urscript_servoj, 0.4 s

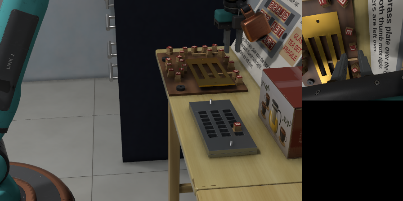R joints -27 20 89 0 72 103, 754 359 79, 0 0 -100, 97 26 0, 24. Camera 613 -1014 606, -7 88 -46, 100 7 -2
servoj([-0.4781, 0.3418, 1.5456, -0.0037, 1.2512, 1.7892])
rq_move(200)

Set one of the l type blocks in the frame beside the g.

servoj([-0.4816, 0.3492, 1.5558, 0.0025, 1.2313, 1.7893])
